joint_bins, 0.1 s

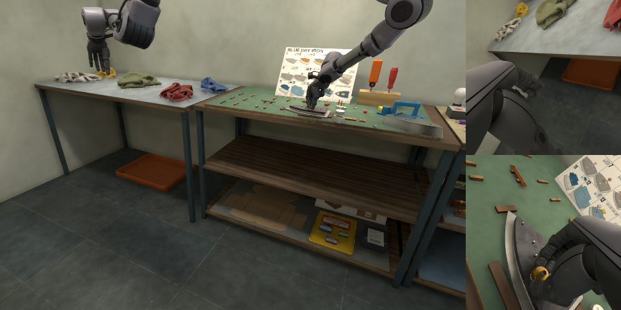R joints -51 18 106 -25 -26 58, 170 -381 836, 0 0 -100, 93 -37 0, 17, tips 15 31 124, 22 63 125, 5 64 125, -12 43 56, -28 40 51. L joints 21 21 80 23 -65 -4, 592 425 985, 0 0 -100, -100 0 0, 96, tips 15 12 123, 26 -105 124, 5 -106 125, -16 -106 122, -40 -102 103. Torso joints 611. Base. Camera -694 492 1141, 80 -43 -43, -47 -88 1

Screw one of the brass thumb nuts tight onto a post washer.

136 116 129 120 101 154 6 128 128 128 128 128 128 128 128 128 128 128 128 128 128 128 128 128 128 128 128 128 255 128 128 128 128 128 128 128 128 128 128 128 128 128 128 128 128 128 128 128
